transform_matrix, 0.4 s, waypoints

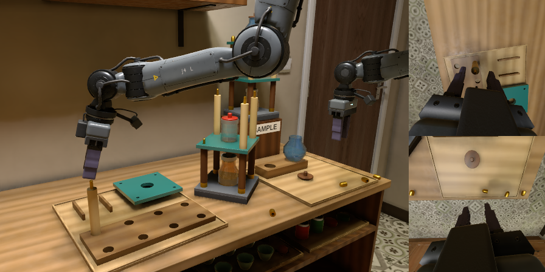R 240 -210 1001, 0 0 -100, 18 -98 0, 36. L 365 575 998, 6 25 -97, 97 -26 0, 50. Base. Camera -410 743 1292, 81 -52 -27, -54 -84 1
right matrix: 0.985 0.175 0.003 0.240 0.175 -0.985 -0.003 -0.210 0.002 0.003 -1.000 1.001; gripper: 0.036
left matrix: 0.247 0.967 0.063 0.365 0.935 -0.255 0.247 0.575 0.255 -0.002 -0.967 0.998; gripper: 0.050
base: 0.000 0.000 0.000

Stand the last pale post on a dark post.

right matrix: 0.985 0.175 0.002 0.240 0.175 -0.985 -0.003 -0.210 0.002 0.003 -1.000 1.001
left matrix: 0.250 0.966 0.065 0.364 0.933 -0.258 0.251 0.575 0.259 -0.002 -0.966 0.938
